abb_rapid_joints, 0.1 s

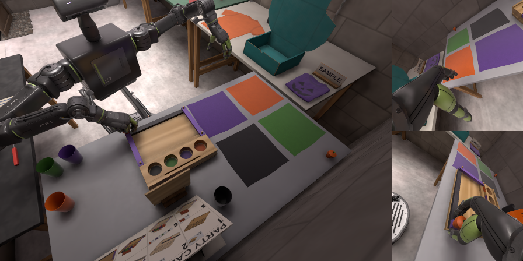R joints 92 67 -84 135 89 -59 11, 350 -142 55, 1 -1 -100, 51 86 0, 37, tips 18 21 124, 23 70 125, 6 75 124, -10 41 57, -22 41 54. L joints 90 99 -61 113 89 -82 20, 367 472 165, 0 -1 -100, -100 -9 0, 96, tips 15 12 123, 21 -106 124, 4 -106 125, -13 -107 122, -28 -104 102. Torso joints 238. Base. Camera 885 -260 725, -37 41 -83, 73 69 1
T_ROB_R: MoveAbsJ [92.0,66.8,-83.9,135.4,88.6,-58.8,11.1], vmax, fine, tool0;
T_ROB_R: g_MoveTo 36.7;
T_ROB_R: Set_thumb [17.9,20.5,123.5];
T_ROB_R: Set_index [22.9,69.9,124.6];
T_ROB_R: Set_middle [6.2,74.5,123.9];
T_ROB_R: Set_ring [-9.8,41.2,57.4];
T_ROB_R: Set_little [-22.2,40.5,53.5];
T_ROB_L: MoveAbsJ [90.4,99.1,-61.2,113.1,89.3,-81.9,20.1], vmax, fine, tool0;
T_ROB_L: g_MoveTo 96.0;
T_ROB_L: Set_thumb [15.1,12.0,123.1];
T_ROB_L: Set_index [21.1,-105.7,124.2];
T_ROB_L: Set_middle [4.0,-106.2,125.3];
T_ROB_L: Set_ring [-12.5,-106.9,121.5];
T_ROB_L: Set_little [-28.1,-104.4,102.2];
Set_torso [237.5];
Set_base [0.0,0.0,0.0];

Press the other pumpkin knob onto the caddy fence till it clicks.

T_ROB_R: MoveAbsJ [92.1,66.8,-83.8,135.3,88.9,-59.0,11.0], vmax, fine, tool0;
T_ROB_R: g_MoveTo 42.7;
T_ROB_R: Set_thumb [15.3,14.8,124.3];
T_ROB_R: Set_index [23.4,77.0,125.5];
T_ROB_R: Set_middle [6.2,77.5,125.4];
T_ROB_R: Set_ring [-10.0,41.0,63.4];
T_ROB_R: Set_little [-21.8,39.7,57.2];
